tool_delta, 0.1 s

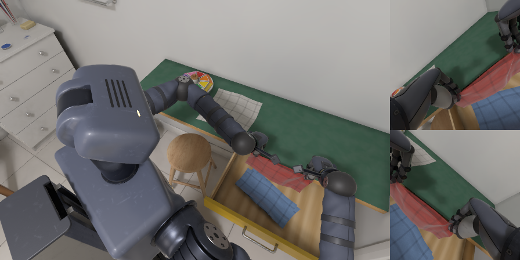R 380 749 345, -3 100 9, 39 -7 92, 0, tips 16 36 125, 21 50 125, 4 50 126, -13 47 122, -27 49 109. L 217 749 441, 9 100 1, -62 7 -78, 0, tips 15 -38 124, 21 -51 126, 4 -50 125, -13 -47 122, -28 -49 109. Base. Camera 1643, -4 80 60, 100 5 0

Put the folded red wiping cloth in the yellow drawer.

R499499509500500500500t501515496i499494498m500495498r500500500l500500500 L500500509500500500500t501489496i500506498m500503499r500500500l500500500 B500500500
